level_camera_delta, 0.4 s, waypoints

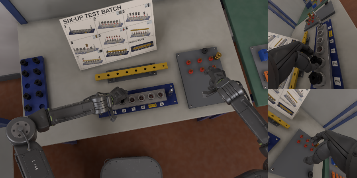R 319 987 296, 0 100 0, -6 0 100, 52, tips 13 7 105, 20 71 105, 6 72 105, -8 33 56, -18 32 50. L -62 1113 238, 1 100 1, -75 1 -66, 20, tips 13 -22 104, 20 -55 105, 5 -54 105, -8 -34 48, -18 -34 43. Base. Camera 1170, 0 97 25, 100 0 0

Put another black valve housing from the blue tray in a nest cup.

R500500500500500500500t500500500i500500500m500500500r500500500l500500500 L500503499500500500485t502487496i499509497m500506498r500500500l500499499 B500500500
